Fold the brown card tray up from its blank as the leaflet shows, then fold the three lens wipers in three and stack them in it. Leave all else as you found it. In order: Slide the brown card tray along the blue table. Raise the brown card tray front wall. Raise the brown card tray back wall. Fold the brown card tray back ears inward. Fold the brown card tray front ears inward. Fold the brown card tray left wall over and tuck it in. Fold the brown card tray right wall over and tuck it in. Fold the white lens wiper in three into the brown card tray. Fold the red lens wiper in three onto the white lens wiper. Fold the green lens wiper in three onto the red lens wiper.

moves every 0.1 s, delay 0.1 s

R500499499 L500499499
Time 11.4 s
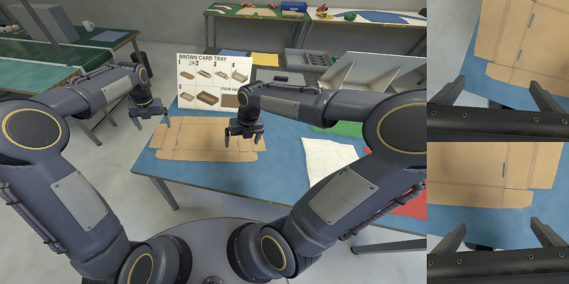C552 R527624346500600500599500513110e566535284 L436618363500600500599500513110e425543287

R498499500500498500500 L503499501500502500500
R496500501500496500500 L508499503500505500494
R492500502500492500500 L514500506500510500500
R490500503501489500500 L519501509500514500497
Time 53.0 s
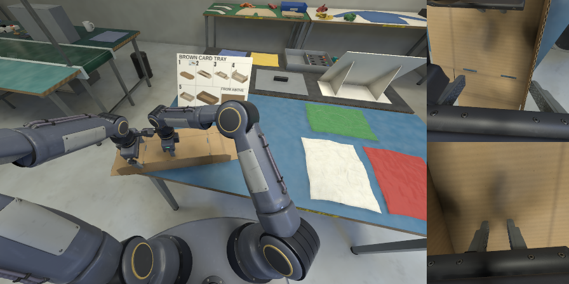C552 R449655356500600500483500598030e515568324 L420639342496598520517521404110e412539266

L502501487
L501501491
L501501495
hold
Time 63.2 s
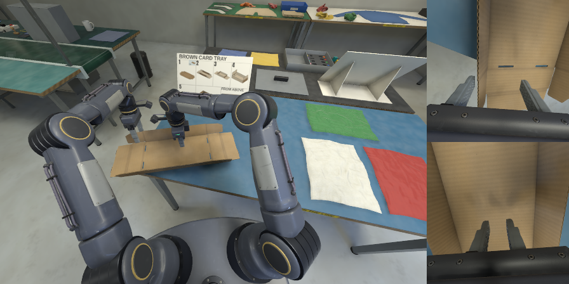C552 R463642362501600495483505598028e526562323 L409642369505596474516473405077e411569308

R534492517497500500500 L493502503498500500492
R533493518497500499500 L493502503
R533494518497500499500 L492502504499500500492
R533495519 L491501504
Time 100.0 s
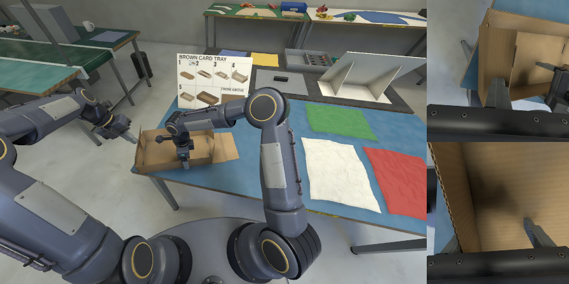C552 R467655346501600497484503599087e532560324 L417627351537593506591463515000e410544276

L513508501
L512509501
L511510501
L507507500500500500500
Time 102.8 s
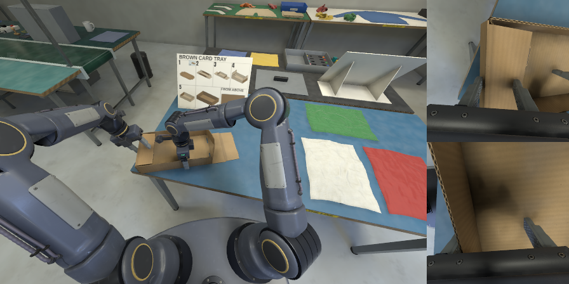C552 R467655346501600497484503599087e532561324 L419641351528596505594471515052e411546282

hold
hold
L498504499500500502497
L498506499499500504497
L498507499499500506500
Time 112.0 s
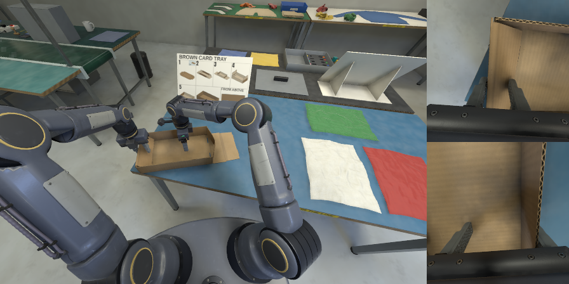C552 R463655372500600500483499598088e526572331 L418647351506600502598494517035e417545285

L498504499499500505500
L497503499
L498503499500500502500
hold
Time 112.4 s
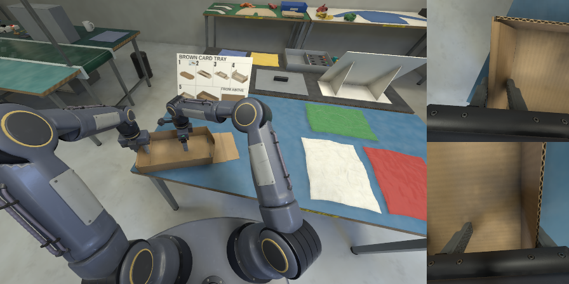C552 R463655371500600500483499598088e526572331 L417649351500600500599499517029e419545287

hold
hold
L499501499500500500495
L498502499500500500494
hold
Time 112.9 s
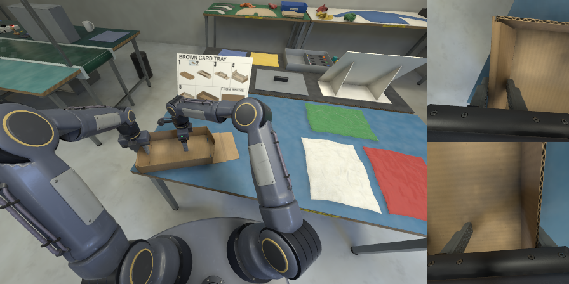C552 R463655371500600500483499598088e526572331 L417649351500600501599500517029e419545287

hold
hold
L499500499500500501494
L498501499
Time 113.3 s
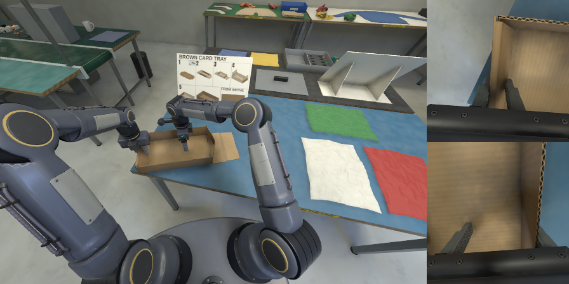C552 R463655371500600500483499598088e526572331 L416650351500600501599500517024e419545287

L498502499500500501494
hold
L498502499500500501490
L497502499
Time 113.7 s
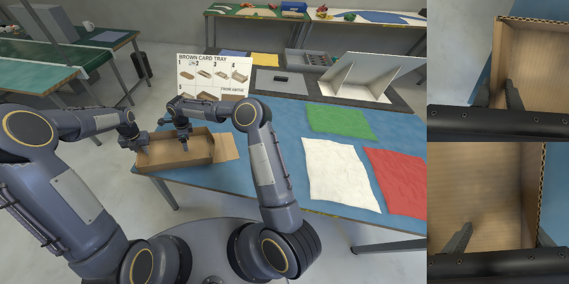C552 R463655372499600500483499598088e526572331 L416650351500600501599500517024e418545287

L496503499
hold
hold
hold
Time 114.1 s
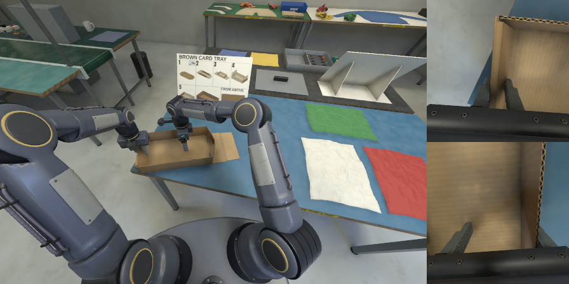C552 R463655372499600500483499598088e526573331 L416650351501600501599499516022e418545287

L496503499
L495503498
L494504498
L494504498499500502500
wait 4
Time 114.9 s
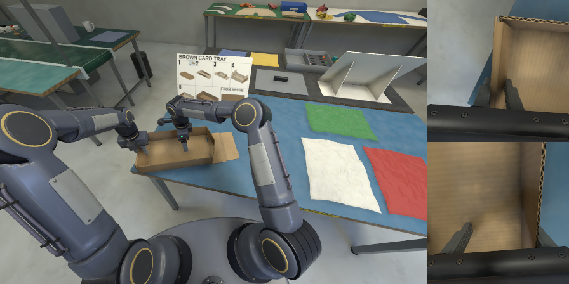C552 R462655372499600500483499598088e526573331 L416650351502600501599498516022e417545287

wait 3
L494503498
L494501498
L494500498
L494499498
R502509499503500500500
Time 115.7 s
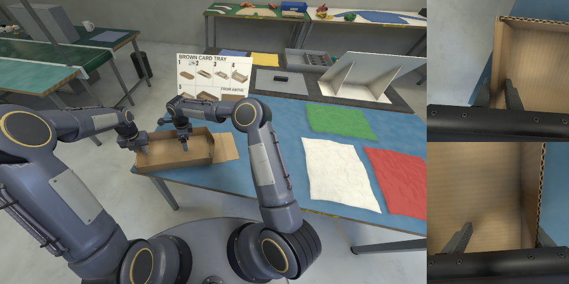C552 R463655371499600500483500599088e526572331 L416649351502600501599498516022e418545286

hold
L495499498500500503490
hold
hold
hold
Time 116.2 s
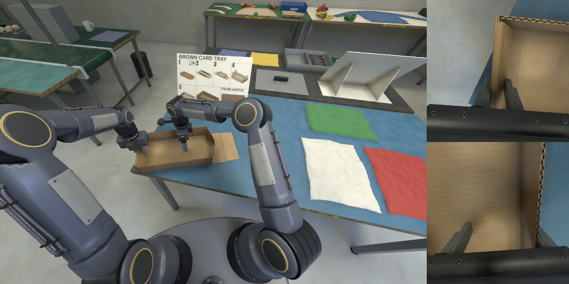C552 R462655371499600501483499599088e526572330 L416650350502600501599498516022e418545286

R502508500
hold
hold
L498499499499500504510
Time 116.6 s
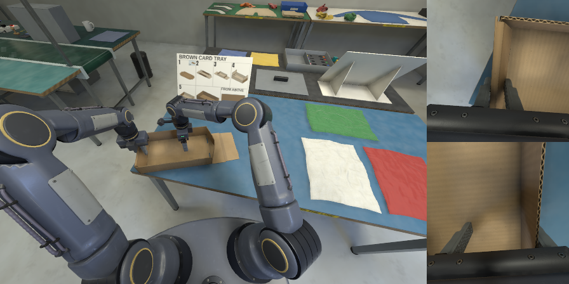C552 R462655371499600501483499599088e526572330 L415649350502600501599498516021e418545286

L500500500499500505506
L501500500
L500501500499500505509
L500502499499500506500
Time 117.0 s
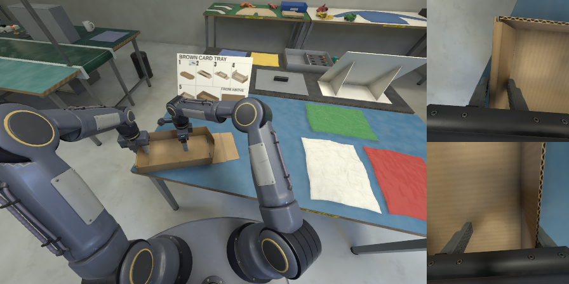C552 R463655371499600501483499599088e526572331 L416650351499600500599501516031e419545287

L500503499499500507500
L500504499499500507505
L499505500499500506500
L500503500500500504500
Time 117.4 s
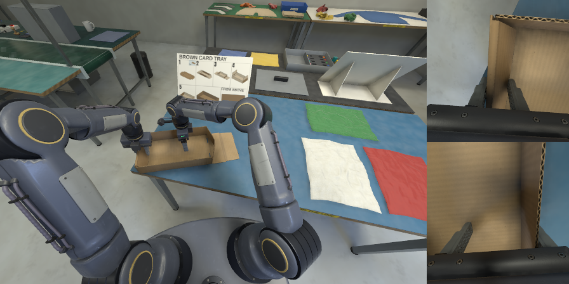C552 R463655371499600501483499599088e526572331 L416651351490599498598510516033e422545289

hold
hold
L501500499500500500490
L500500499500500500490
L500500499500500500490
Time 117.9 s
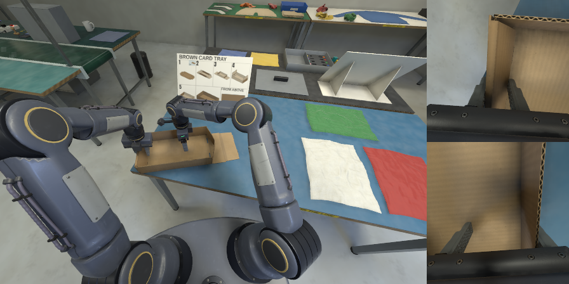C552 R463655371499600501483499599088e526572331 L415651351488599498598512516033e423545290

hold
R502509500 L499500499500500501490
L500500499500500501490
L499500499500500501490
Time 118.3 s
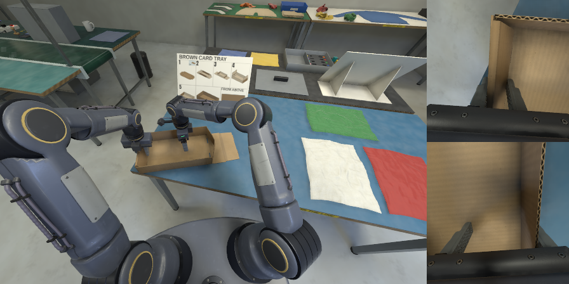C552 R463655371499600501483499599088e526572331 L415651351489599499598511516028e422545289

R502508500 L499500499500500500490
L499500499500500500490
L500500499500500500490
L500501499500500499490
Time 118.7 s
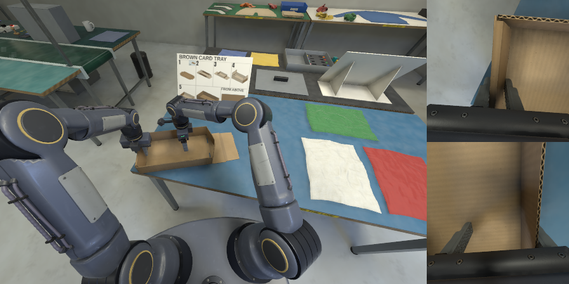C552 R463655371499600501483499599088e526572331 L415651351492600499598508516021e421545289

L500501499500500498490
L500501499500500498491
L500501499501500498493
L501501499501500498494
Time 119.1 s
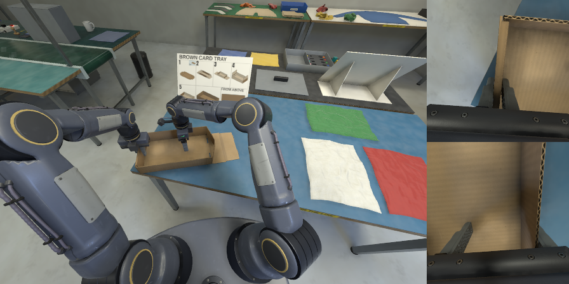C552 R463655371499600501483499599088e526572331 L414651351497600500599503516011e419545288

L501501499500500498495
L501501499500500499495
L501501499500500499495
L501501499500500499500
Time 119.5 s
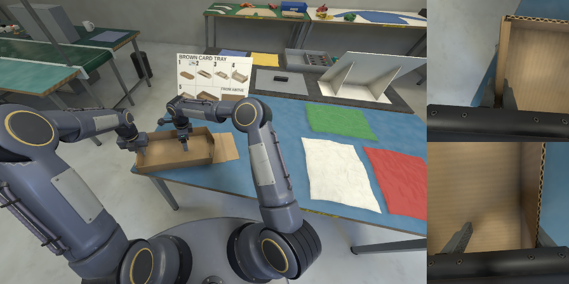C552 R463655371499600501483499599088e526572331 L414651350500600500599500517009e418546287

hold
L500501499500500499500
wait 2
L500503499
L500504499
L500506499
L500507499
R502509500 L500509499
L500510499
L500511499
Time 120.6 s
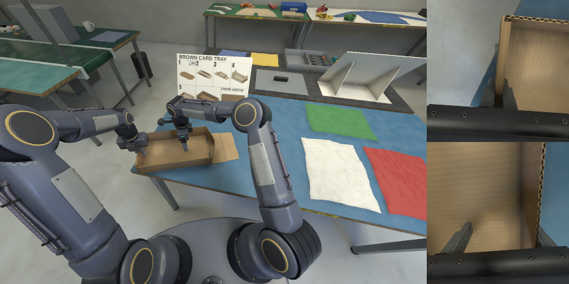C552 R462655372499600501483499599088e526573331 L414651351501600500599499516009e417546288

L500512499
L500513499
L500513499
hold
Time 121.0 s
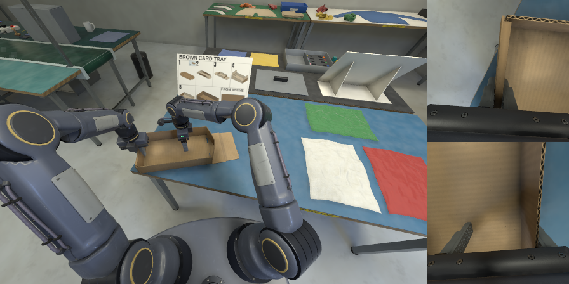C552 R462655372499600501483499599088e526573331 L414652351501600501599499517010e417546289

hold
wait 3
R501507502503500500508 L500509499
R501506503502500500510 L500507499
R501503504 L500506499
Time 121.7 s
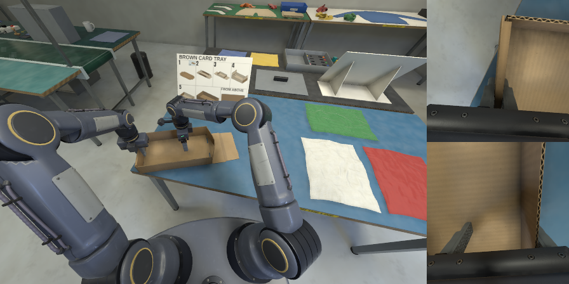C552 R462655372499600501483499599088e526573331 L414652351500600501599499517009e417546289

R501500504 L500504499
R501492500 L500503499
R502481499 L500501499
R501468498
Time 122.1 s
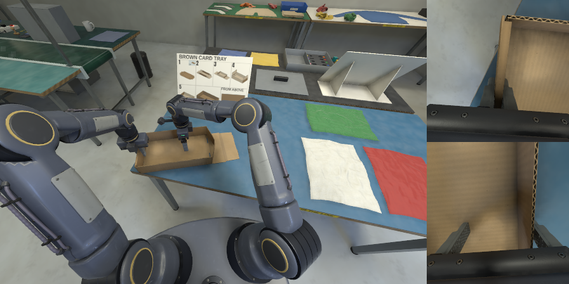C552 R463654373499600501483499599098e526572331 L414652350501600501599499516009e417546288

R501462498501500499500
R501465498
R502473497500500499491
R508484497
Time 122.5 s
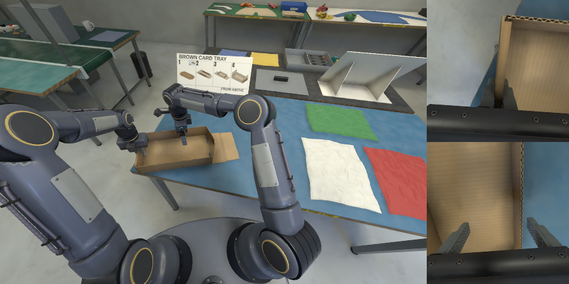C552 R463640372500600503483497599098e527566327 L414652350501600501599499516009e417546287

R514491496500500500480
R524496494
R533496493500500500489
R540497492 L501501498
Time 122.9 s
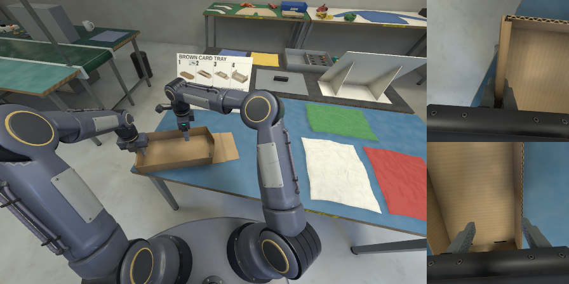C552 R468635371500600503483497599078e532562325 L414652350501600501599499516009e417546287

R543498491500500500491
R541499491
R540500492499500500496
R540502493
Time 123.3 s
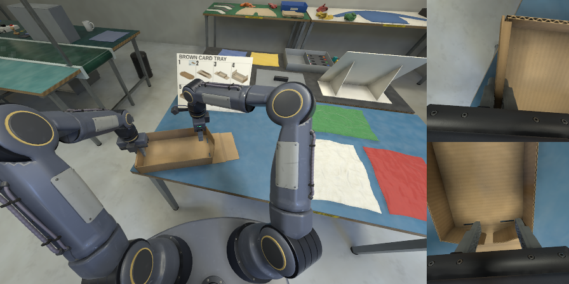C552 R485634367500600503483497598058e546555321 L414652350501600501599499516009e417546287

R540505493500500500496e530493490
R532507494
R522510496
R512517498
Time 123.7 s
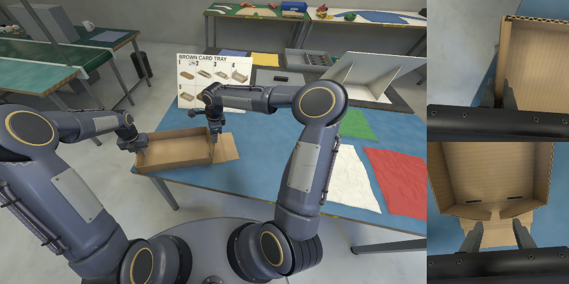C552 R500637365500600503483497599050e557552316 L414652350501600501599499517009e417546287

R504524499
R501527500
R500527500
R500523500
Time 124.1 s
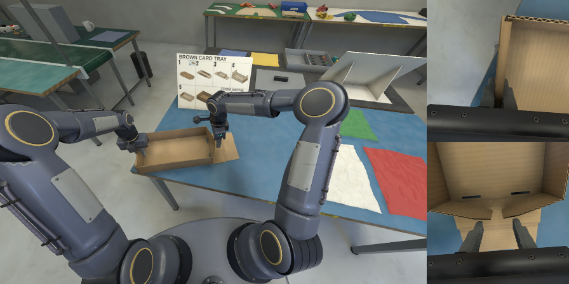C552 R503645365500600502483498599050e558554318 L414652350501600501599499517009e417546287

R500518499
R500510499
hold
hold
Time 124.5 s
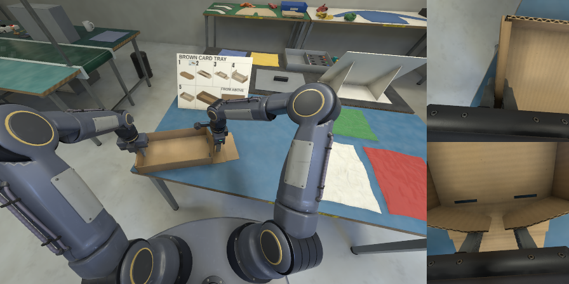C552 R503653365500600502483498599050e557557321 L414652350501600501599499517009e417546287

hold
R494498499499501500500
R487497498498501500500
R482498497498500500500
R482499496499500500504
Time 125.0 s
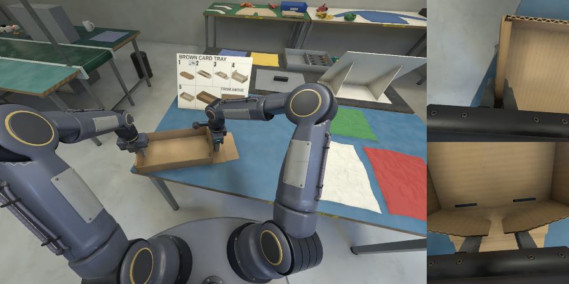C552 R501653365500600501484499599050e555557322 L414652350501600501599499517009e417546287

R482500496
R483500496500500500512
R484500497
R485499497500500500510
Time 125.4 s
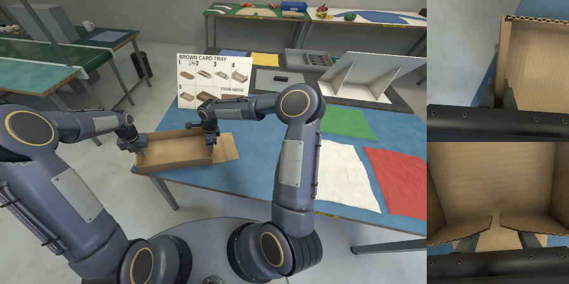C552 R493653364500600500484500599062e550558324 L414652350501600501599499517009e417546287

R486499497
R487499497500500500512
R488500497
R488500497500500500512
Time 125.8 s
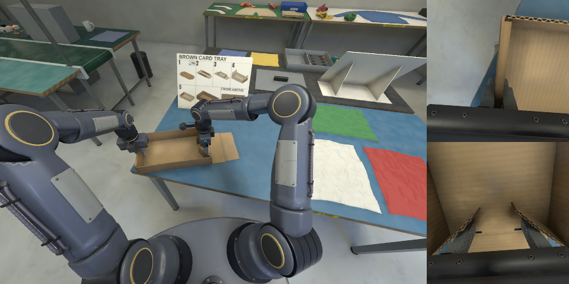C552 R487653363501600500484500599084e546559325 L414652350501600501599499517009e417546287

R489500498
R489499498500500501510
R490499498
R491499498501500500504
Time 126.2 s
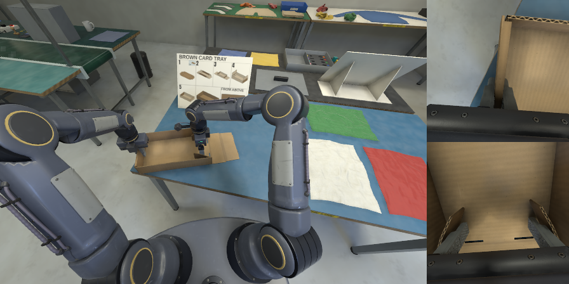C552 R483653362500600500484501599106e543560325 L414652350501600501599499516009e417546287

R493499498
R494499498500500500500
R497500499
R498500499
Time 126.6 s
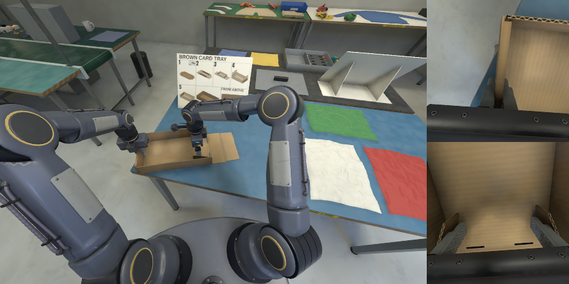C552 R479653361500600500484500599109e540561325 L414652350501600501599499516009e417546287

hold
hold
hold
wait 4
R500499503
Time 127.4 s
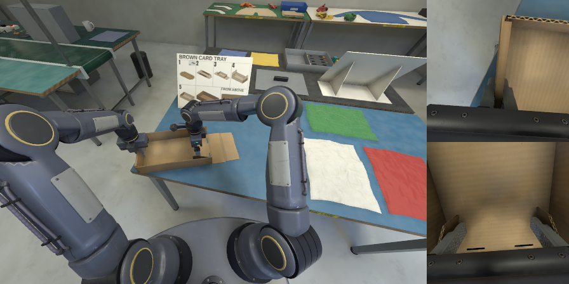C552 R479653361500600500484500599109e540561325 L414652350501600501599499517009e417546287

R500499506
R500500507
R500500506
R500500504
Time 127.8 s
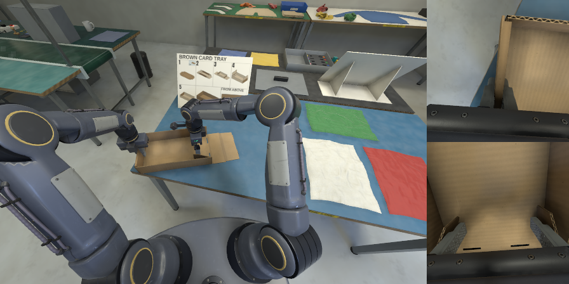C552 R479653364500600500484500599109e540562326 L414652350501600501599499517009e417546287

R500499501
R501499495
R502499490
R502500487
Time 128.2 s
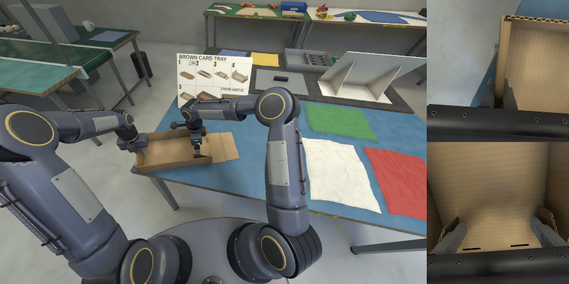C552 R479653363500600500484500599109e539562326 L414652350501600501599499517009e417546287

R502500487
R502499489
R502499491
hold
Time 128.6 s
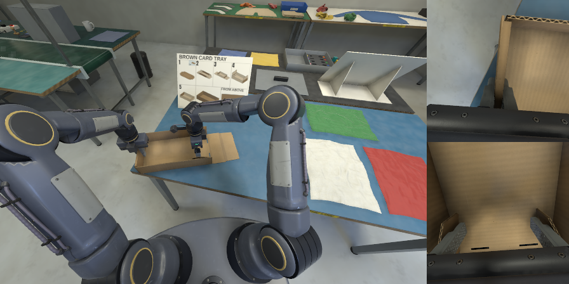C552 R479653359500600500484500599109e541560325 L414652350501600501599499516009e417546287

hold
hold
hold
R502499503500500500494
R504498507500500500490
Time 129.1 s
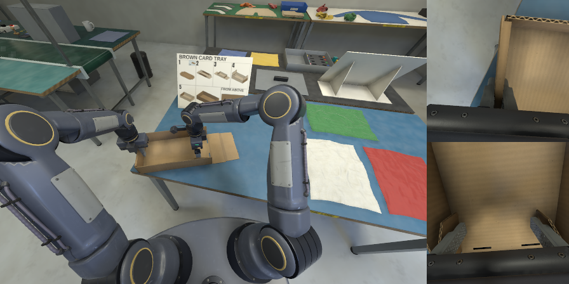C552 R479653358500600500484500599109e541559324 L414652350501600501599499516009e417546287

R508497509500500500490
R511496508500500500490
R514494505500500500490e512500500
R516492503500500500490
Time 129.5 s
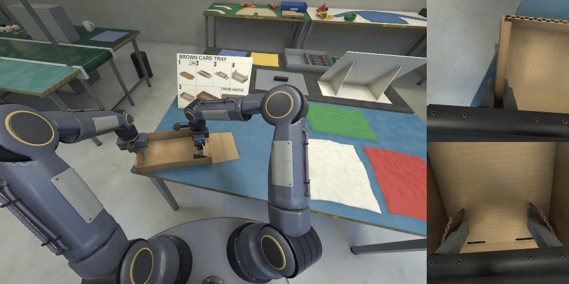C552 R483652362500600500484500599096e543560325 L414652350501600501599499517009e417546287

R518491502500500500490
R519489502501500500490
R521486503500500500490
R521484503500500500471
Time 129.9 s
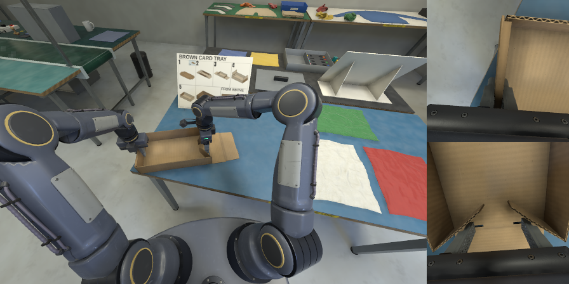C552 R490648363500600500484500599076e549557323 L414652350501600501599499517009e417546287

R523480503
R523476503
R526473503
R528473504
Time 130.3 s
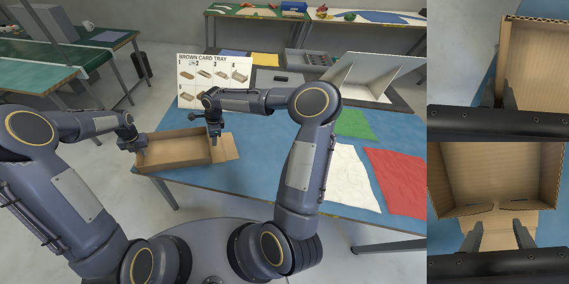C552 R499639365500600500484500599050e555554319 L414652350501600501599499517009e417546287

R532473504
R534475505
R536478505
R538481505
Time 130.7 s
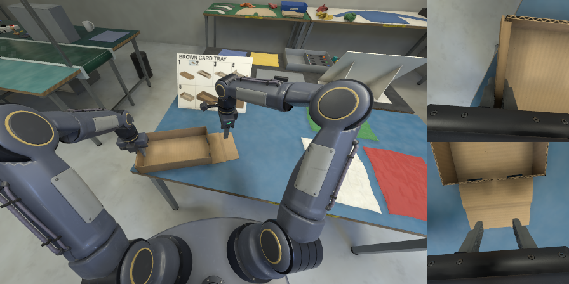C552 R513628367500600500484500599050e563549312 L414652350501600501599499517009e417546287

R536485505
R534489504
R527493504
R520496502
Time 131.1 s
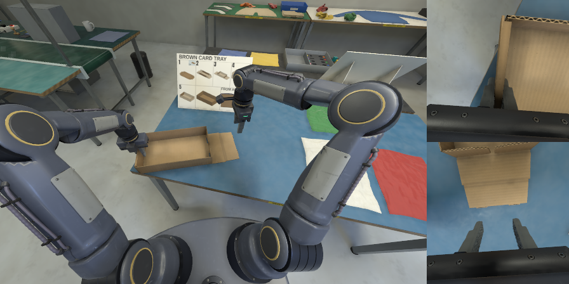C552 R527623369500600500484500599050e570547306 L414652350501600501599499517009e417546288

R511498501
hold
hold
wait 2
R504499500 L501498499
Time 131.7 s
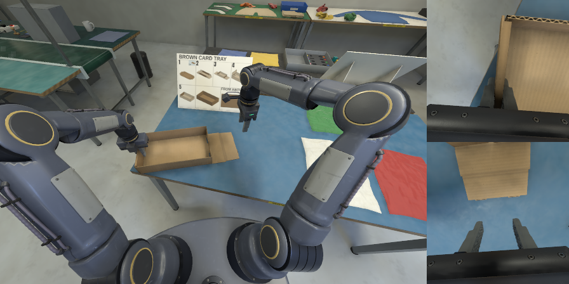C552 R531622370500600500484500599050e572547305 L414652350501600501599499517009e417546287

R508499500 L501495500
R510499500 L500493505500504499500
R510499500 L500493512500507499500
R510499501 L500496519500512500500
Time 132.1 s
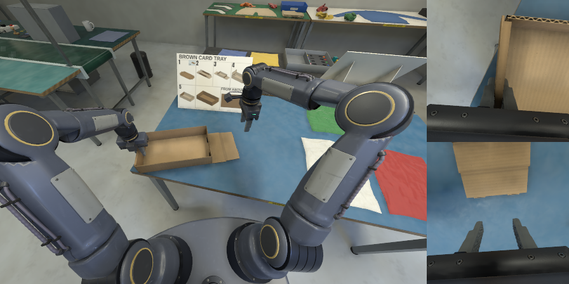C552 R534622370500600500484500599050e572546304 L414651351501600500599499515009e417546287

R510499501 L501499525500515500500
R510500501 L502499527501517500500
R510500501 L503499527501516499500
R510499500 L506499527501516500500
